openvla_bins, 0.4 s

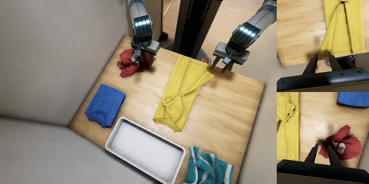R 50 -174 815, 13 32 94, -88 -39 26, 41. L 425 -126 778, 13 32 94, -87 -42 26, 44. Camera 812, -12 -32 -94

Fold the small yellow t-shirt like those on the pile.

128 128 128 128 128 128 82 131 141 145 135 146 179 80
